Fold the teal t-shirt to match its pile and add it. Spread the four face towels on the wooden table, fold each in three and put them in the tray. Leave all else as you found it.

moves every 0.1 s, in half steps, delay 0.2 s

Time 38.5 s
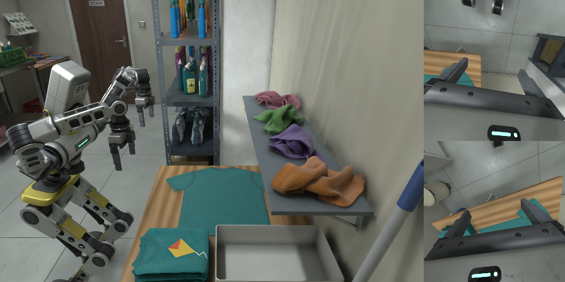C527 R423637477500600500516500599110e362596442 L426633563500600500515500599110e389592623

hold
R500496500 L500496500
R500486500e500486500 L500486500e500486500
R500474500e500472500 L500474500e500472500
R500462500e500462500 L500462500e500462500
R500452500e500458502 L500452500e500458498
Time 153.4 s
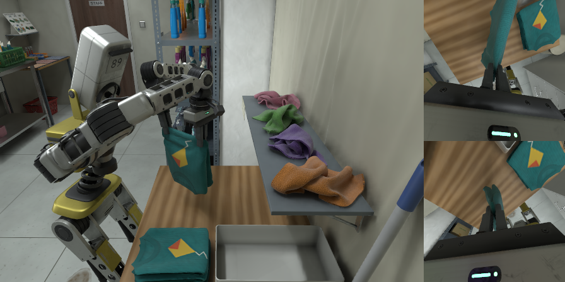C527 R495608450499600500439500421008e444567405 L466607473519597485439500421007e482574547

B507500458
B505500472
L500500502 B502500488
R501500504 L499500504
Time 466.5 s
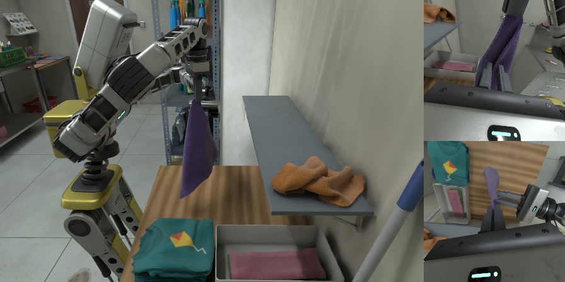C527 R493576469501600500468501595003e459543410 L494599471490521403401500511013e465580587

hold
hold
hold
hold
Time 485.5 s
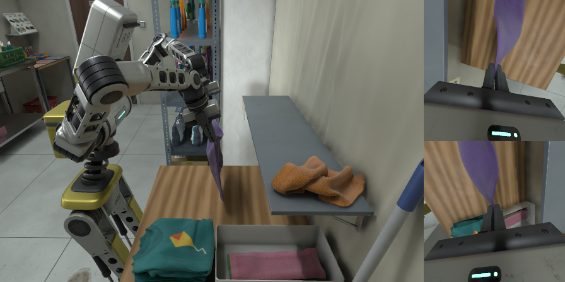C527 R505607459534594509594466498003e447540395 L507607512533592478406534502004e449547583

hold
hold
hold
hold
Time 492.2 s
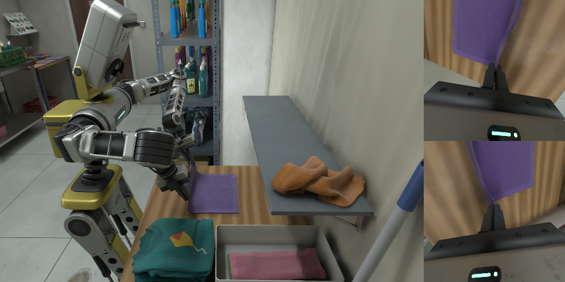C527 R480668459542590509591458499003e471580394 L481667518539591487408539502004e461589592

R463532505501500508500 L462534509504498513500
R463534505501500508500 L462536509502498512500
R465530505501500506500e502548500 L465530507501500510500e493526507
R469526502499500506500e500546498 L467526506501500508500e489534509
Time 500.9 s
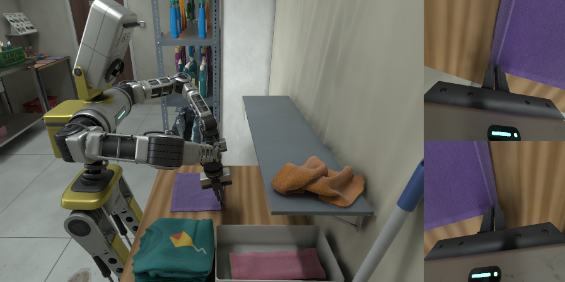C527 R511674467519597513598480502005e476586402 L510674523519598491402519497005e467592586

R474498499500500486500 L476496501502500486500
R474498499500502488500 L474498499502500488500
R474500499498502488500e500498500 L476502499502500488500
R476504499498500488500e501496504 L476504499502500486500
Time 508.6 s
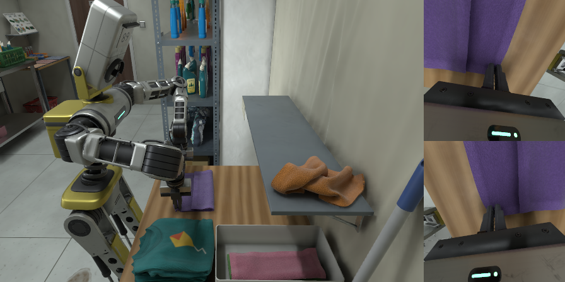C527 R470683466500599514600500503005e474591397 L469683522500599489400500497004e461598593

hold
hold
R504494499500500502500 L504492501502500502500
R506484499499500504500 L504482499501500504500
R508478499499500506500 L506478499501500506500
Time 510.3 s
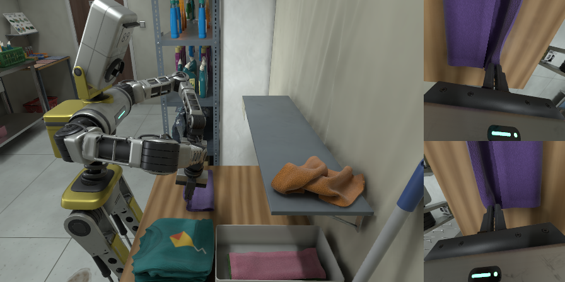C527 R481672466480597513598519502005e474586397 L479672522482598493402481498004e465591589

R528498500498502512495 L528498500501502510500
R526500501498502512500 L528500502503502510500
R526502501501500510500 L526502501503500510500
R524504499501500510500 L524506501503500510500
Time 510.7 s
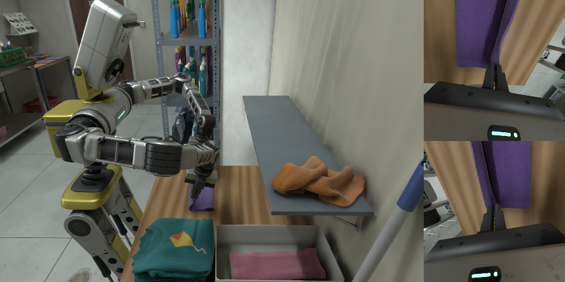C527 R487671466471595513596529502003e475589399 L485671522473596494404473499004e468592585

R522506499498500512500 L524508501503500510500
R522508501499500510500 L522508501501502510500
R520512501499500510500 L520510501501502508500
R518514500501500510500 L516514500501500508500
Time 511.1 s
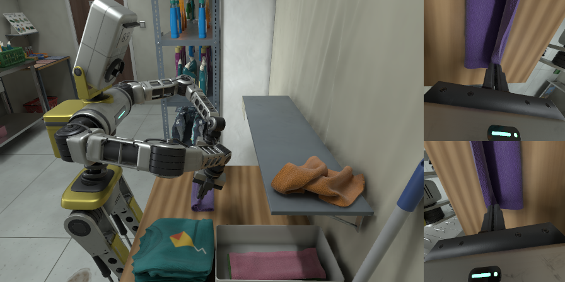C527 R492671466465593513593536502002e477592403 L490672522466594495406466498004e472594580

R514514500501500508500 L514514500501500508500
R512516500499500508500 L512516500501500506500
R508518501499502508500 L510518501501500506500
R506520501499502506500 L506520501501502506500
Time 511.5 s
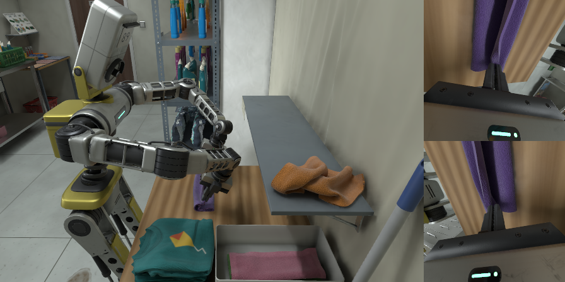C527 R496674466457589513590543502002e478597408 L494674522459591496409459499004e474597576

R504518499499500504500 L504518501501502504500
R502512500 L502512500502500502500
R500504500500500502500
hold
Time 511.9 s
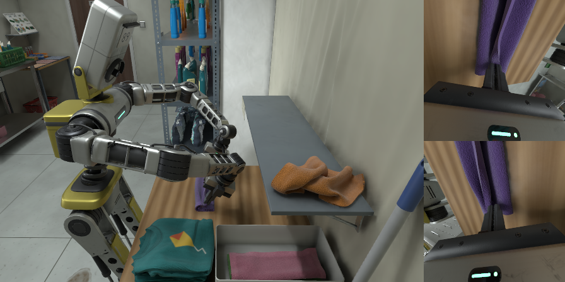C527 R498678466453587513588547501002e478601411 L496678522455589497411455499004e476600572

hold
R500500500500500500514 L500500500500500500512
hold
hold
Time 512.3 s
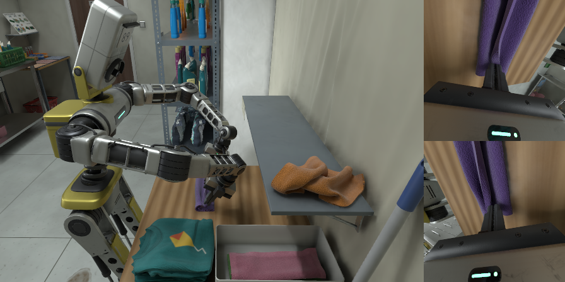C527 R498679466452587513588548501002e479601412 L496679522455589498411455499004e476600572

hold
hold
R504500501500500498500 L504500501500500498500
R510500499501500494500 L510500501501500494500
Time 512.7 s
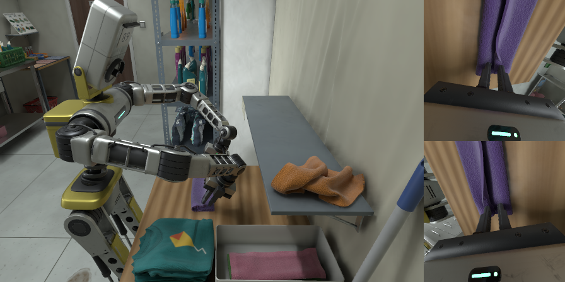C527 R498679466452587513588548501016e479601412 L496679522455589498411455499016e476600572

R516500500502500488500 L516498500500500488500e499486504
R520498501502500486500 L520498499500500484500e499482504
R524498501500500484500 L524498499500500484500
R524498501500500484500 L524500499500500484500
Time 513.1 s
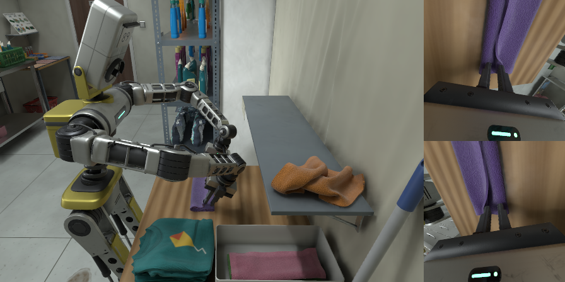C527 R500679466456589513590544501016e478600411 L498679522459591498409459499016e476599572

R522498499500500486500 L522500499500500482500
R522498499502500486500 L520498499502500484500
R518500500502500488500 L518498500502500488500
R512498500499500490500 L514500500501500490500
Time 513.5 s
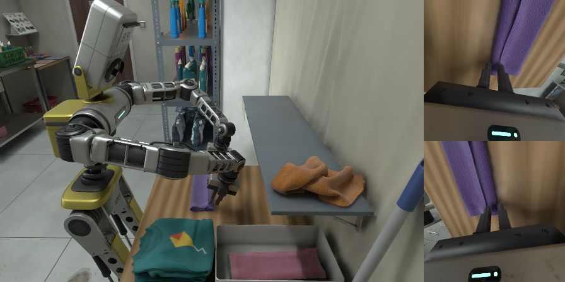C527 R505678466468594514595533501016e478598410 L504678522472596498404472499016e476597573

R506492499497504492500 L508498501501500492500
R504484501497510490503 L502494500501500494500
R502480500494514485500e497462490 L500490500499500494500e499496504
R502476500492518483503 L502488500499498490503e494488513
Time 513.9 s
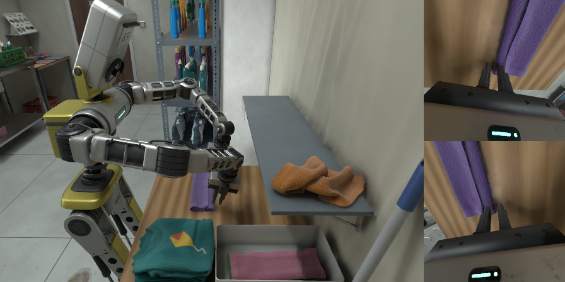C527 R508677466474596514597526500016e478596409 L506678522478598499402478498016e476595573

R502478498492524487500 L502488500500498488500
R500484498493530491500 L502486500500498488500
R498486500493532495500 L504482499500498488500
R494490499494534497504 L502484500499498490500
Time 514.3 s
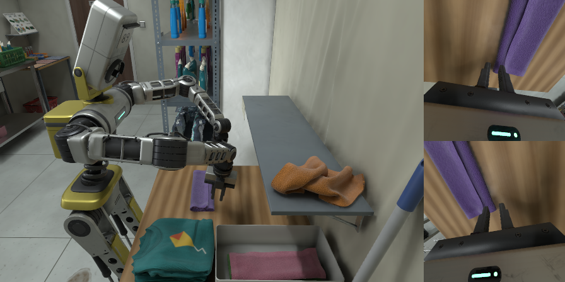C527 R508673466486598511598515486022e477589406 L506676522485599499401485498019e474593576

R494492499494536499500 L502484500497496492500
R492492499496536499500e498476502 L498484500497492494504
R492490501496534499500 L498484500497490496500
R490492499494534499505 L496482501494488497505
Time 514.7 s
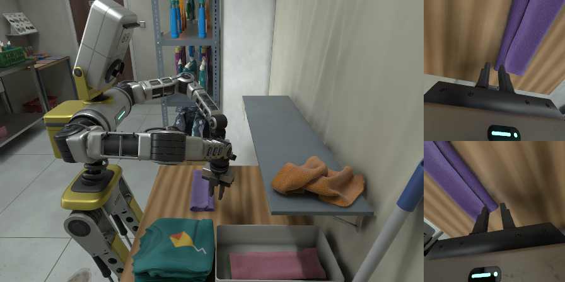C527 R507670466492599509590511457026e477585406 L507672522494600497400493495019e473590579

R488494496494534497500 L494482501494488497500
R486494496496536497500 L492484501494488497500
R486494496496536499500 L490484501494490497500
R486496498494534499504 L490482503494490497503
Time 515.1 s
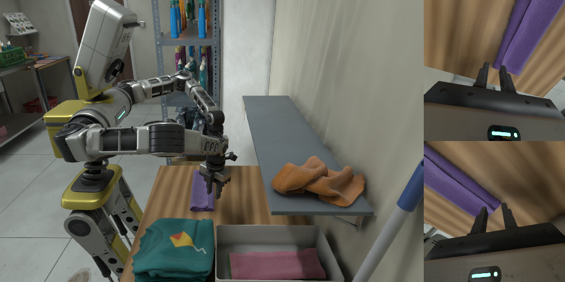C527 R505668465496600507576508435031e476580406 L506668522497600493401496486024e470588582

R486496498494534499500 L489482505495490495500
R482496498496536499500 L487482504495488495500
R482496496496536497500 L485482504494488497500
R482498496494534497504 L485482504494490497500
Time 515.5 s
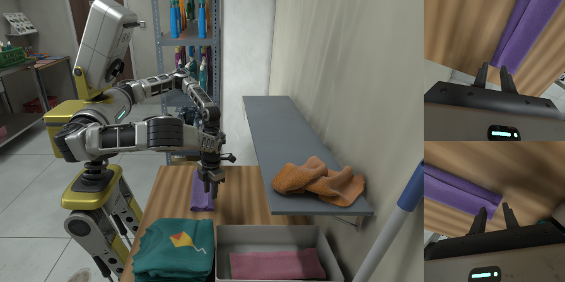C527 R502668465498600504559505419035e476576407 L504665523500599489402498480027e467587586

R482498498494532499500 L487484506496490497500
R482500498496528499500 L487486506496492497503
R484500496498522500500 L489488505496494497500
R490500499498516500500 L492490501498494498500
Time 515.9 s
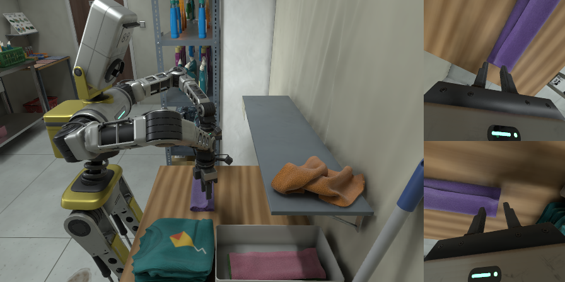C527 R498667464500600501534501406039e475573408 L500661524504599485404499471028e463586591

R496500499498510500500
R498500500
hold
L500500502
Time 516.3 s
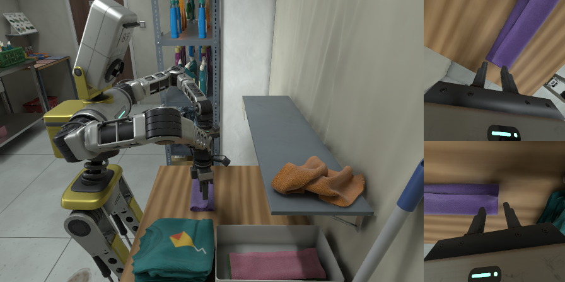C527 R496667464500600499524499403039e475571408 L499659524506599484405500468030e460585593

hold
R496504501504504501500 L500500500
R492508503506510501500
R487516506510516501500e500518484
R485524508512520502500e500530472
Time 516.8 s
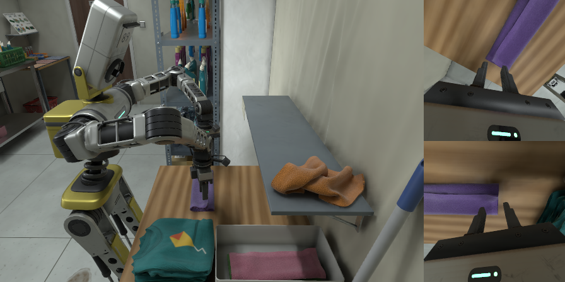C527 R495667464500600500523500403039e475571408 L499659525506599484405500468030e460585593

R489530507514524502500e500540470
R491534505514524502500e499540474
R496538503512518502500
R498540502508512499500e501534490
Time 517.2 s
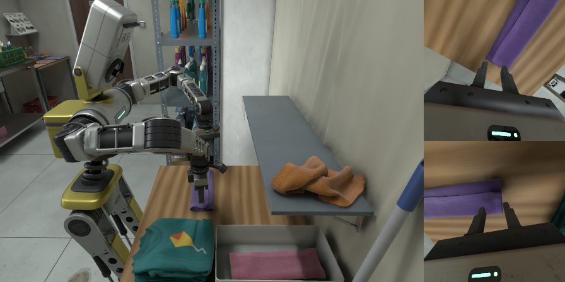C527 R493671465500600507511507401039e475577403 L499659524506599484405500468030e460585593

R500534500504506499500e501534492
R500526500e501532494
R502518500
R500514500
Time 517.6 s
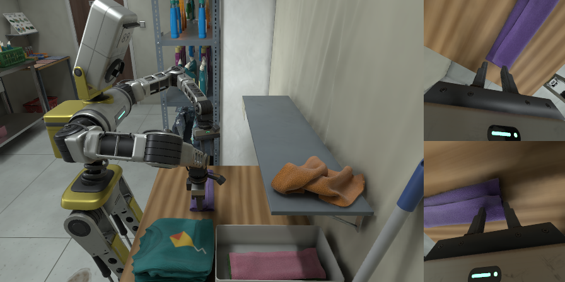C527 R492680466501599515498515401039e475585400 L499659524506599484405500468030e460585593

R500510500
hold
hold
R500506502500500502495
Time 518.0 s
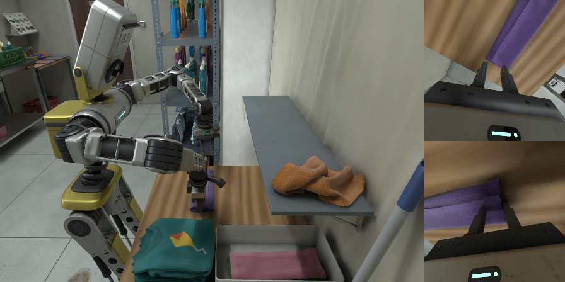C527 R492683466501599515498515401039e475588400 L499659524506599484405500468030e460585593

R499506504500500502490
R499504504
R499504504500500500495
R499504506
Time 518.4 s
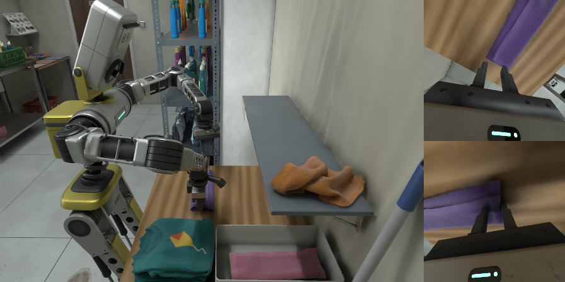C527 R492683466501599515498515401029e475588400 L499659524506599484405500468030e460585593

R499504506500500500494
R499504506
R499506506500500500494
R499506506
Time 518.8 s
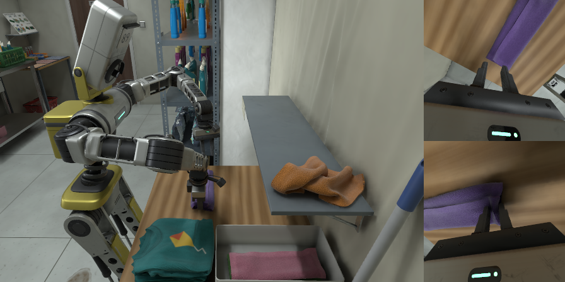C527 R492683467501599515498515401019e476588401 L499659524506599484405500468030e460585593

R499506506500500500492
R499506508500500502492
R497506508498500502494
R497506506498498500495
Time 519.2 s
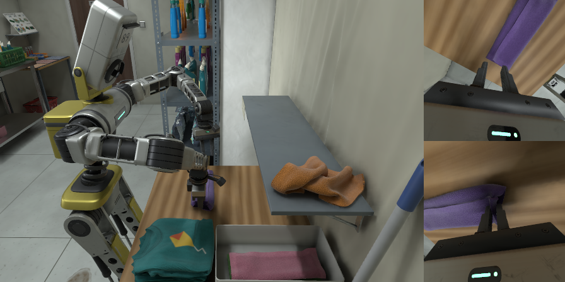C527 R492682468501599516498516401011e476588402 L499659524506599484405500468030e460585593

R497508504500498500495
R496508501500500502495
R496508499500502502495
hold
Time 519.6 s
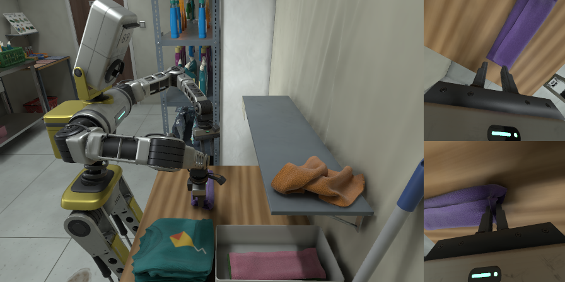C527 R493682470501599516499516401010e476588403 L499659524506599484405500468030e460585593

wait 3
R496500499
R498492502
R498484502
R500474502
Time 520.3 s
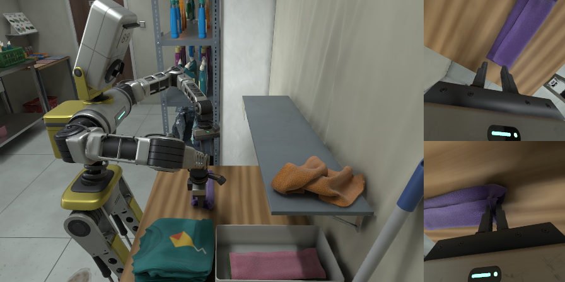C527 R492682470501599516498516401009e476588402 L499659524506599484405500468030e460585593

R501466504
R503462504
R501460504496500499500
R499460504494498501500
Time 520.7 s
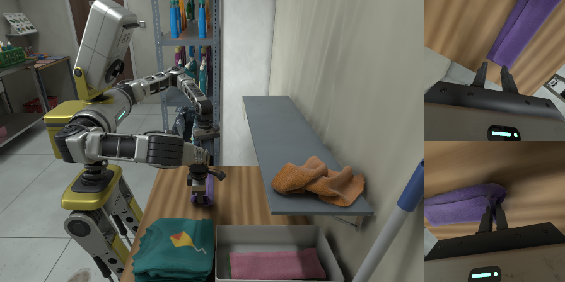C527 R492677470501599515498515401009e476585402 L499659524506599484405500468030e460585593

R499462506492498501500
R501462506490498501500
R501462506488498500500
R501462506488498500500
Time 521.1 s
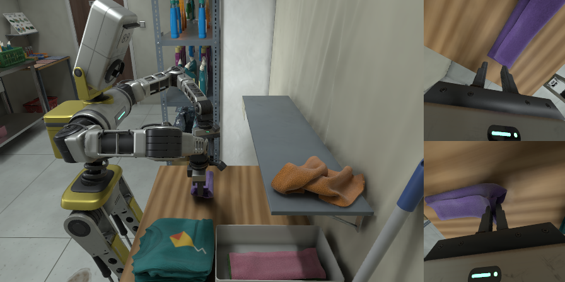C527 R493668471500599512499512401009e475580403 L499659524506599484405500468030e460585593

R499466506490498501500
R499470506490498499500
R499476504492500499500
R499482504494500499500
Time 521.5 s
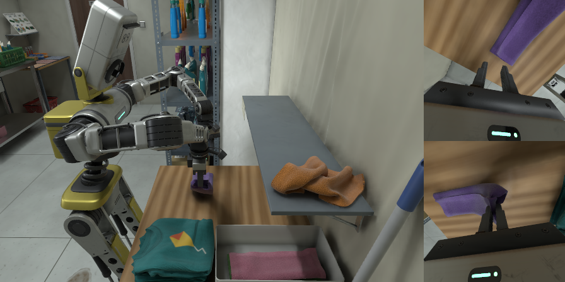C527 R493661472500600504500504400009e475575407 L499659524506599484405500468030e460585593

R500490502
Re499490504
hold
hold
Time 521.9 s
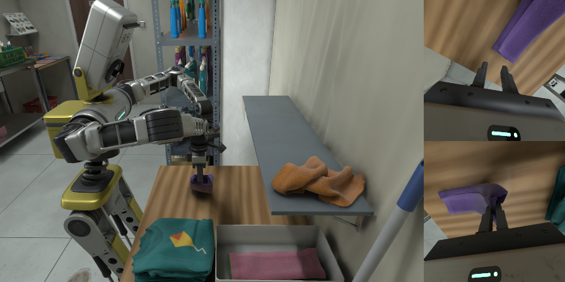C527 R492656473501600500501500400009e475572409 L499659524506599484405500468030e460585593

hold
hold
R500490500 L500498502496500499500
R500480498498498500500 L500494502494502499500
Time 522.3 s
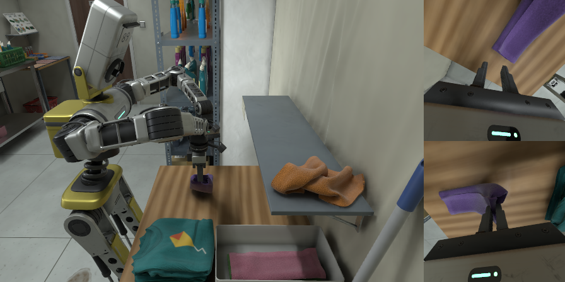C527 R493656473501600500501500400009e475571410 L499659524506599484405500468030e460585593

R500470498 L497490504494502499500
R500462498500498502500 L497488504492502497500
R501454496500498502500 L499488506492502497500
R501452496498498500500 L499488506490502497500
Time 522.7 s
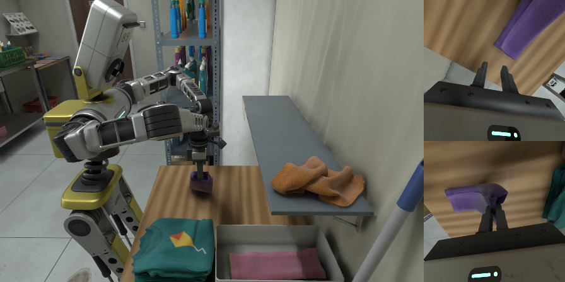C527 R492651473501600499502499400009e475569409 L499657525506598480405499469030e459585595

R499452496498496500500 L497486506490504497500
R499450494500496500500 L495486505490504499500
R499450492500494500500 L497486506490504499500
R499452490500490500500 L497486504490504497503
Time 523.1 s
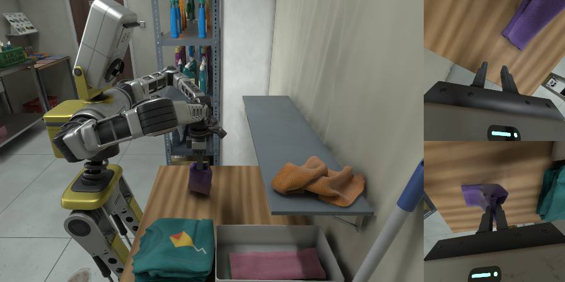C527 R493642472500600499504499400009e472565407 L498655526508596474404500471030e454586598

R500450488498486500500 L497488506490502497500
R500450486498486500500 L497486504490502499500
R500450484500486500500 L497486504490504499500
R498450482500486502500 L499488504490504497500
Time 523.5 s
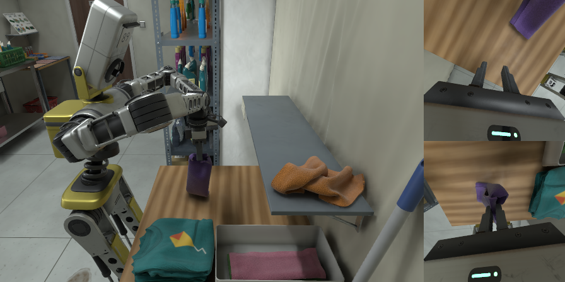C527 R492629470501600499512499401009e469561404 L498652527509594466404499473033e450587602

R499450480500484502500 L498488502488504496500
R499454478500484500500 L497486504488504496500
R499456478500486500500e480484481 L500486502490502497500
R499458478500486500500 L500488502490502499500
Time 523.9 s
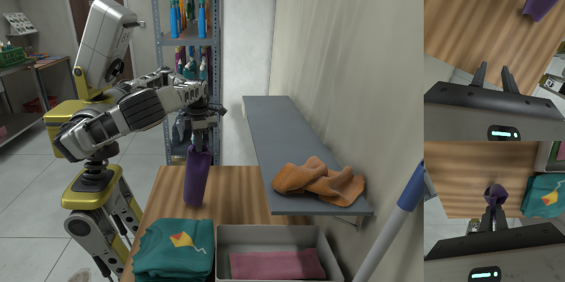C527 R492619466500600499522499402009e466558400 L497649528509590458403499476033e446588604

R501462478500484500500 L498488502490504499500
R501464476500484502500 L498488502490504497500
R503464476500484502500 L498488500490504497500
R503466474500482500500 L498488500490502499503
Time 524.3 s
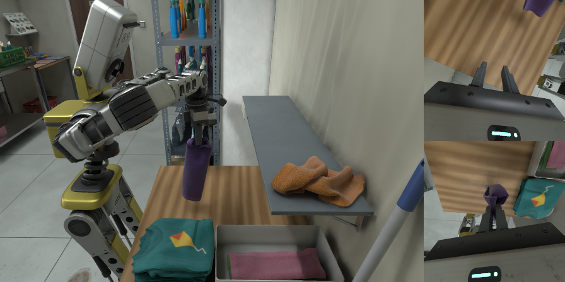C527 R492610461501600500532499405009e462555396 L497646529510587451402499479033e442589606

R505466474500480500500 L500490500490502499500
R506468472498482500500 L500490498490504497500
R508470471498482500500 L498488498490504497500
R510472471500482500500 L498488498490502499500
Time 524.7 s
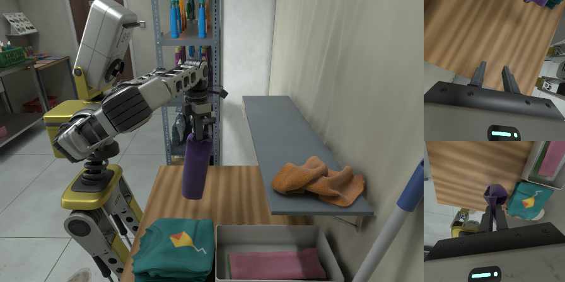C527 R493602455500600500544499410009e459555392 L497643528510583445402499481036e439590608

R510474471500482500500 L498490498490502501500
R510478471500482500500 L500490498488504500500
R510484471500480500500 L500490498488504498500
R508490471500480500500 L498488498490502499500
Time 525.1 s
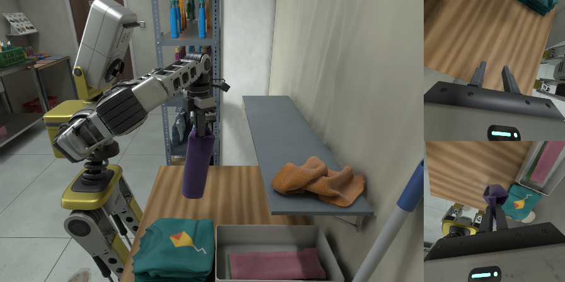C527 R495596449501600499555499416009e457555389 L496641528510578438401499483036e437591609

R508494471498482500500 L498488498490502499500
R510496471497482496500 L498490498490504499500
R512496471497482494500 L498490498490504499500
R510496473499482496500 L498490498490502499500
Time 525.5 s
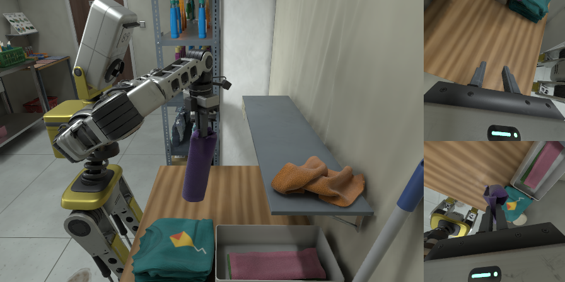C527 R497594442502600499565498424009e456556386 L496638527509573432401499485036e435591609

R510496473499484496500e488502484 L500488498490502499500
R512498473497484494500e486502484 L500488498490504501500
R512498473497482494500 L499490496488504500500
R512496471497482496500 L499492496488502498500
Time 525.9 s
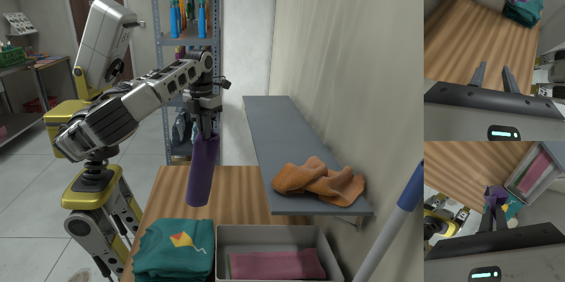C527 R499593436506600498574494433008e454558383 L496636527508567427401499488036e434592610

R512496471499482496500 L498490498490502499500
R512498473499484494500 L498488498490504499500
R512498473497484494500 L499490496490504499500
R512496473497482494500 L499490496490502499503
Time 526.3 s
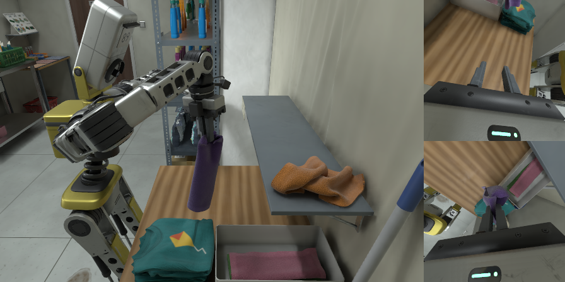C527 R502593430511599497582490443008e451559380 L496634526507561421400498490036e433593610

R512496473497482494500 L498490498490502499500
R512498471497484494500 L498490498490504501500
R514500472497484496500 L499492496490504501500
R514498470499482496500 L499492494490504499500
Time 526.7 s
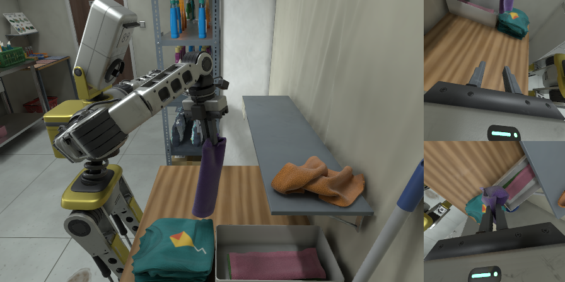C527 R504592425515599497587485452008e449561376 L495632526506556417400499492039e432593610

R514498470499482494500 L499490496488502498500
R514498470497484494500 L499490496488502498500
R514498470497484494500 L499492496490502499500
R514498468497482494500 L499492496490504499500
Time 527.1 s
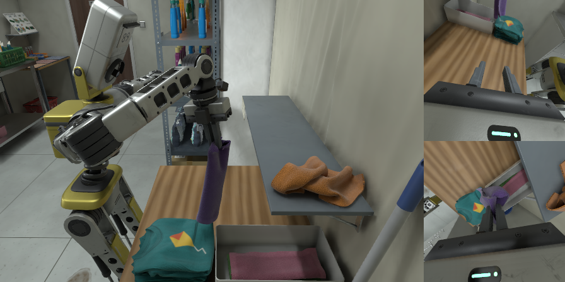C527 R507592418520598498591480465008e447563373 L495630525504548412400498495039e432594610

R515500466497482496500 L499490494490504501500
R517500466497484496500 L499490494490504501500
R517500464497484494500 L499492494490504499500
R517500462497484494500e483506488 L499492494490502499500
